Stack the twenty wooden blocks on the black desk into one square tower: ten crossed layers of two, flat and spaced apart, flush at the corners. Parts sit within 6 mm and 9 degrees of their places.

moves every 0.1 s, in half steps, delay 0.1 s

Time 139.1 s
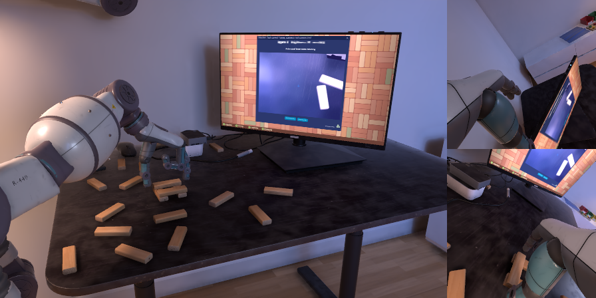C518 R463594474500600501592500538058t521504653i521611654m509554587e411557352 L527455540499600500413499450119t521514652i530370654m506370654e419472553

R500456500e515498506
R500466500m500501502
R500480500
Rm500500501
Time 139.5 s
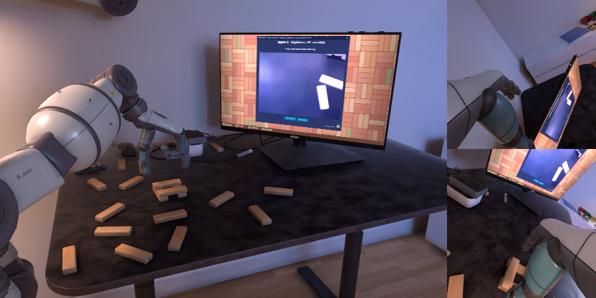C518 R463586474500600501592500538058t521504653i522611654m509554592e413557353 L527455540499600500413499450119t521514652i530370654m506370654e419472553

hold
hold
R505492508504498501500t500504500i500496500
R516484521509498503500t500508500i500492500
R535484545520496509500t500511500i500490500
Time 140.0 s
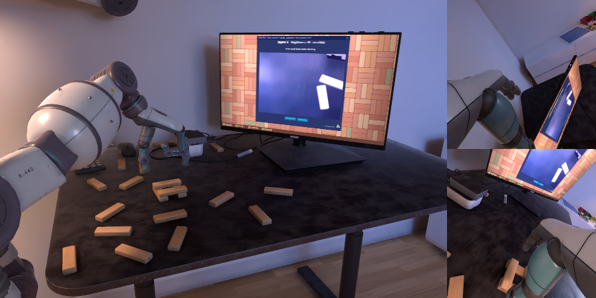C518 R463584476499600503592500539055t522506653i522609654m509554593e414557354 L527455540499600500413499450119t521514652i530370654m506370654e419472553

R552490568531492514500t500511500i500489500
R566498586540490519500t500511500i500489500e537496526
R572506595544490520500t500510500i501489500e541494532
R577512599547490524500t500509500i500495500
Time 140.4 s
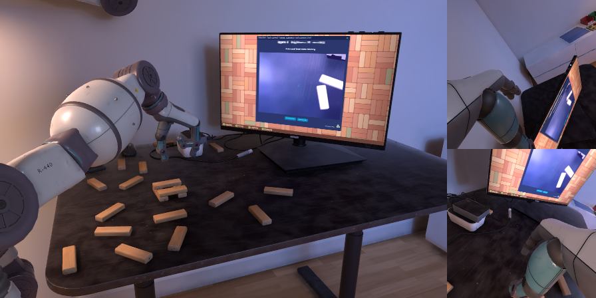C518 R474583492487596525590501544035t522520653i522595655m509554593e421556360 L527455540499600500413499450119t521514652i530370654m506370654e419472553

R577516599547490524500t500502500i500496500
R577520599547490524500t500502500
R575524598547490524500t500499500
R573526591542492524500t500505499i501495499m500500498
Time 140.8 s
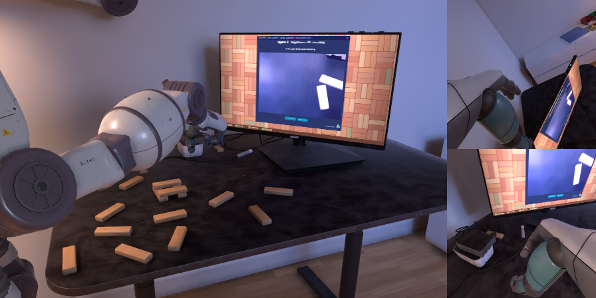C518 R489586514468580551586501552027t521525653i522590655m509554593e432554372 L527455540499600500413499450119t521514652i530370654m506370654e419472553

R568528582539494523500t500502500i500499500m500501500e543484573
R561530578535494521500t500503500i500498500m500500499e535486585
R558534573534496519500t500499501i500502501m500500501e528486598
R553534564528496517500t500499500i500501500
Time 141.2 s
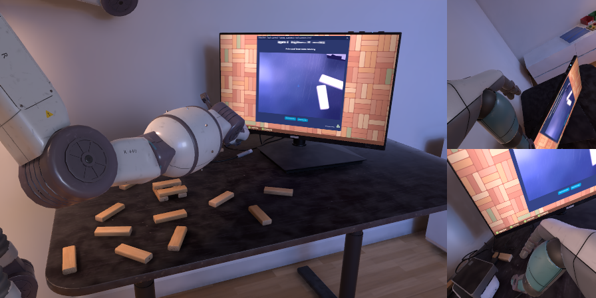C518 R503592534451555568582501558024t522528653i522588655m509554592e442550389 L527455540499600500413499450119t521514652i530370654m506370654e419472553

R535532545519498511500
R519526524511500506500
hold
R502502501
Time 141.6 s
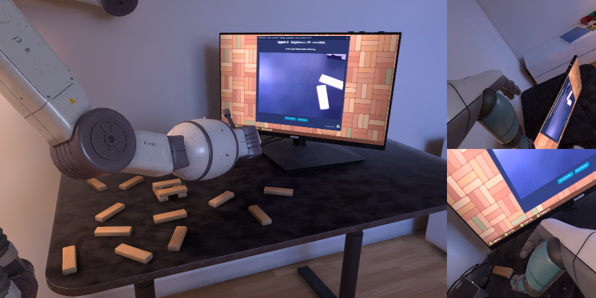C518 R507597541447545572581500559025t521526653i522589654m509554593e442548403 L527455540499600499413499450119t521514652i530370654m506370654e419472553

hold
hold
hold
R495502509500502500500
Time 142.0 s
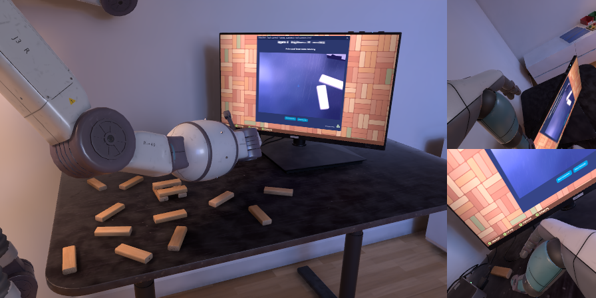C518 R507597541448545572581500559025t521526653i522589654m509554593e442548402 L527455540499600500413499450119t521514652i530370654m506370654e419472553

R487504519500504500500
R479506528
R475508533
R474512537
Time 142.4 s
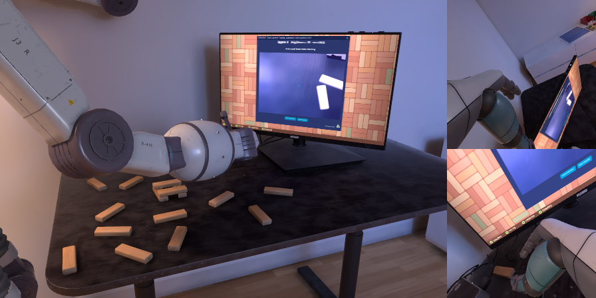C518 R504598545449545573582500557025t521526653i522589654m509554593e440549405 L527455540499600500413499450119t521514652i530370654m506370654e419472553

R474516537
R477512534
R482508525
R487506517
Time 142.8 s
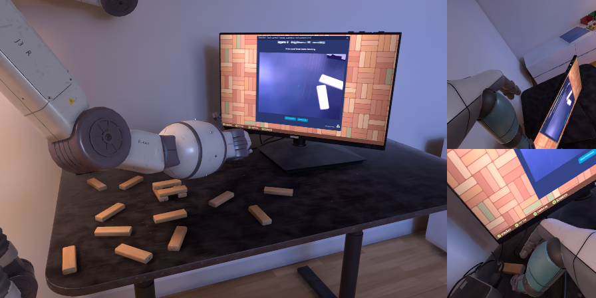C518 R499600552449545573582500557025t521526653i522589654m509554593e438549411 L527455540499600500413499450119t521514652i530370654m506370654e419472553

R492504510
hold
hold
hold
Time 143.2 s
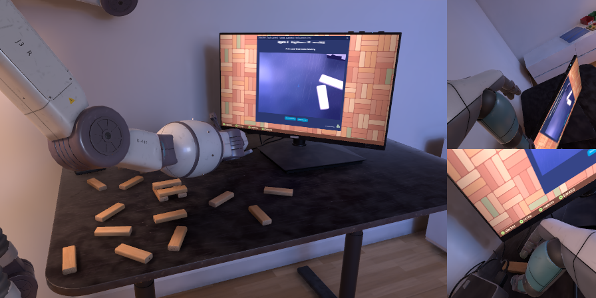C518 R498601554449545573582500557025t521526653i522589654m509554593e437549412 L527455540499600500413499450119t521514652i530370654m506370654e419472553

R500502500
R500506500
R500508500
R501508498
R500510500
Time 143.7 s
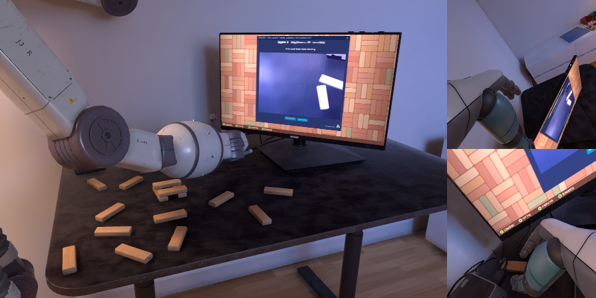C518 R498602554449545573582500557025t523526653i522589654m509554593e437549413 L527455540499600500413499450119t521514652i530370654m506370654e419472553

R500510500
R500498500t497501500
hold
Rt496500500i499501500
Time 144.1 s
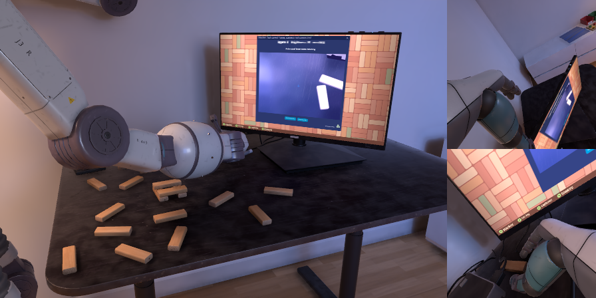C518 R498602554449545573582500557025t523527653i522589654m509554593e437549413 L527455540499600499413499450119t521514652i530370654m506370654e419472553

R500500500i499500500
hold
Rt497501500
Rt498503500i500498500
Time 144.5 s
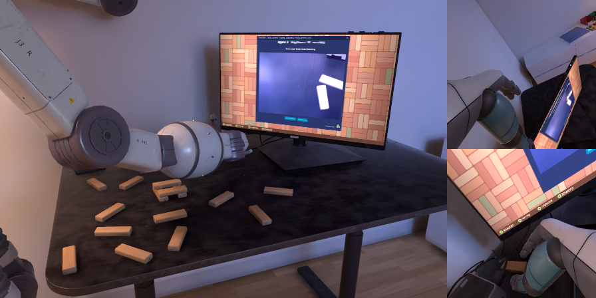C518 R498602554449545573582500557025t522527653i522589654m509554593e437549413 L527455540499600500413499450119t521514652i530370654m506370654e419472553

Rt499505500i500496500
hold
R499502502t499505500i500496500
Rt499505500i501496500
Rt499505500i501496500
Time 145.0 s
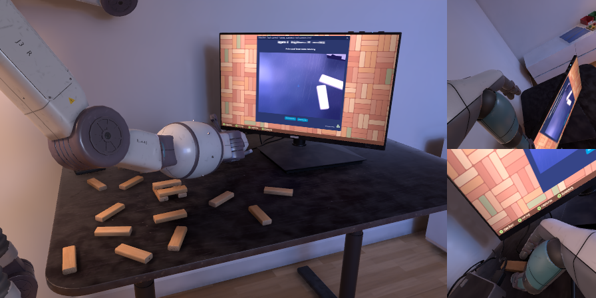C518 R498602554449545573582500557018t523531654i523585655m509554593e437549413 L527455540499600500413499450119t521514652i530370654m506370654e419472553

Rt498505499i500496500
Rt498505499i500496500
Rt498505499i500496500
Rt498504500i500496500
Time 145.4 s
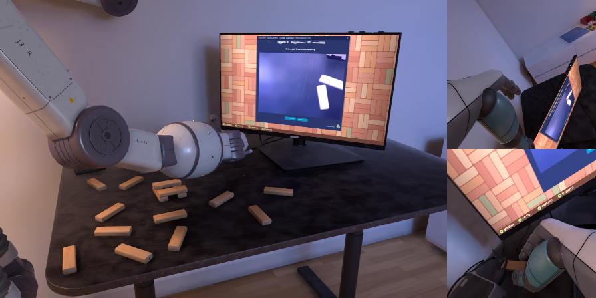C518 R498602554449545573582500557011t523536653i523580655m509554593e437549413 L527455540499600500413499450119t521514652i530370654m506370654e419472553

Rt499499500i500501500
Rt499502499i501497499m500500499
Rt499504498i501495498m500499496
Rt499504499
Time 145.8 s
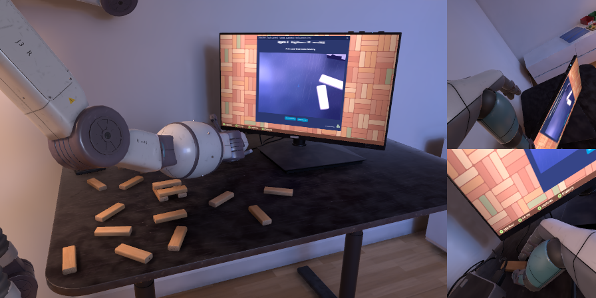C518 R498602554449545573582500557010t523537653i524579655m509554592e437549413 L527455540499600500413499450119t521514652i530370654m506370654e419472553

Rt499505499i500496499m500500496
Rt499503500i500498500m500500496
Rt499502500i500499500m500500496
Rm500501497
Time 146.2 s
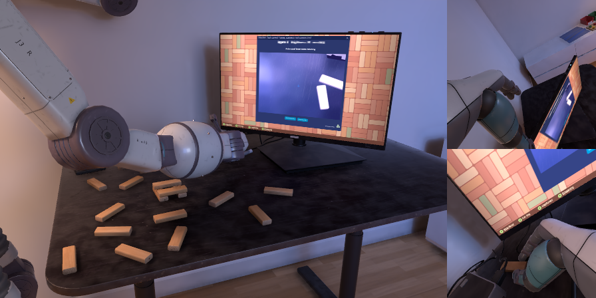C518 R498602554449545573582500557008t523537653i524578654m509554587e437549413 L527455540499600500413499450119t521514652i530370654m506370654e419472553

hold
R501500498i500498500
R502500494
R504500489495500496500
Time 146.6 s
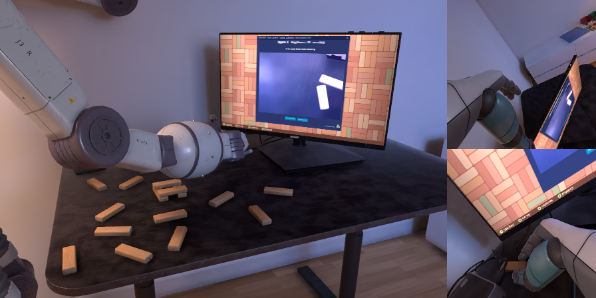C518 R498602554449545573582500557009t523537653i523579655m509555584e437549412 L527455540499600500413499450119t521514652i530370654m506370654e419472553

R506498483485500488500
R507496481476500483500t499503499i500496499m500500501
R507496481473500481500
R507496481471500481500
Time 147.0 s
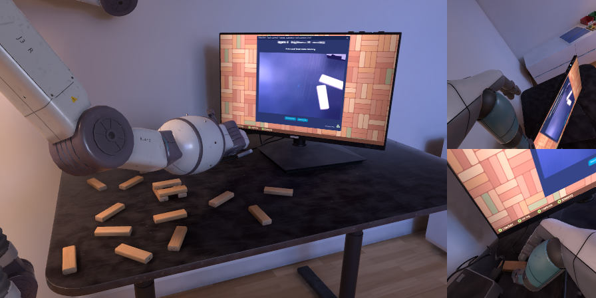C518 R500601550455561565582500557008t524538653i523578655m509555585e442548405 L527455540499600500413499450119t521514652i530370654m506370654e419472553

R508496479472500479500t498504499i501495499m500500499
R508498479472500479500m500500498
R510498478473500481500t498505499i501495499m500500497
R513498475475500482500t497504499
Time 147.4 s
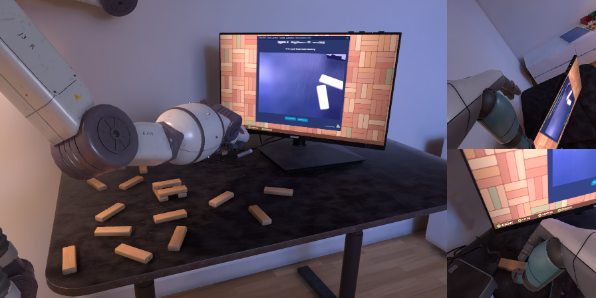C518 R502601545465578551582500557008t525539653i524578655m509555583e444547401 L527455540499600499413499450119t521514652i530370654m506370654e419472553

R515500471478500485500m500500498
R513502475481500487500
R509502482486500491500
R506502489
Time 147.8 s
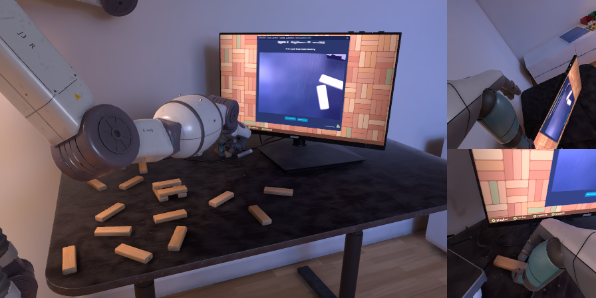C518 R505601540473587541582499557007t524539653i524578655m509555582e445547400 L527455540499600500413499450119t521514652i530370654m506370654e419472553

R502504494
R501504496498498499500
R501504498
hold
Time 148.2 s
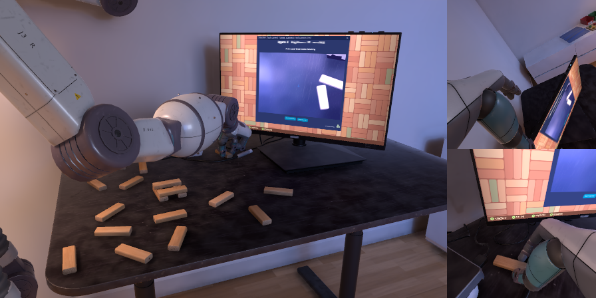C518 R505601539473588539582499557007t524539653i524578655m509555581e445547399 L527455540499600500413499450119t521514652i530370654m506370654e419472553

R500500500500500500500
hold
hold
hold
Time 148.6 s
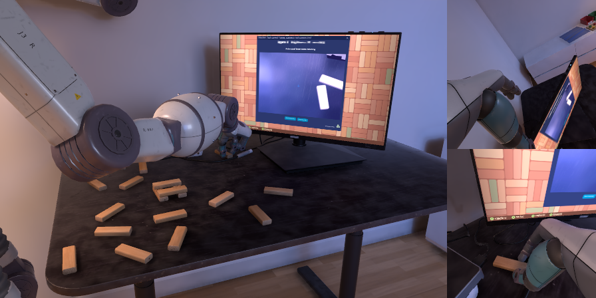C518 R505600539473588539582499557007t523539653i524578655m509555581e445547399 L527455540499600500413499450119t521514652i530370654m506370654e419472553

R500500500
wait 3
Rt500503500i500496499
R499504502t500501500i500499500
R499506502t500499500i500501500
hold
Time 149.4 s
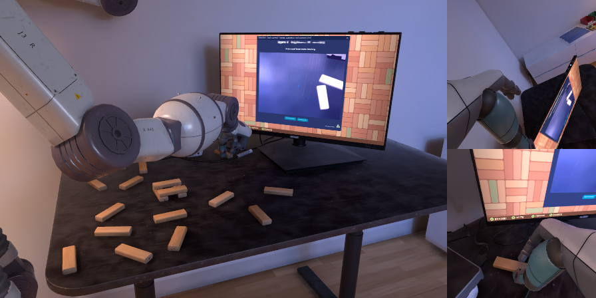C518 R505600539473588540582499557008t522538653i524578655m509555581e445547399 L527455540500600500413499450119t521514652i530370654m506370654e419472553

Rt500499500i500501500
Rt500498500i500501500
Rt500496500i500503500
Rt499491500i499508499m500500503
Rt499486501i498510500m500500507
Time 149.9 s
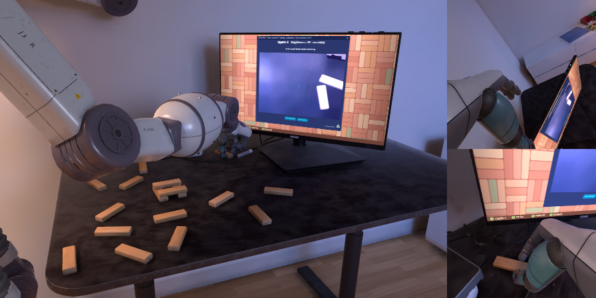C518 R505601539473588539582500557012t523537652i524582655m509555582e445547399 L527455540499600500413499450119t521514652i530370654m506370654e419472553

Rt498485501i498507500m500500508
Rt498487501m500500507
Rt498490500m500500503
Rt497492500m500500502
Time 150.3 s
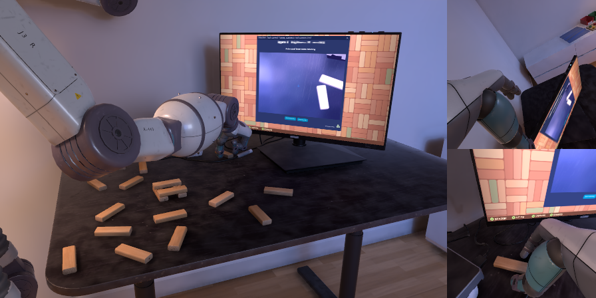C518 R505600539473588539582500557028t523524653i522589655m509554591e445547399 L527455540499600500413499450119t521514652i530370654m506370654e419472553

Rm499500502
Rt498499501
R500502500t499505500i500496499m499500500
R498498499t500508500i501494499m500500496
R498484499499500497500
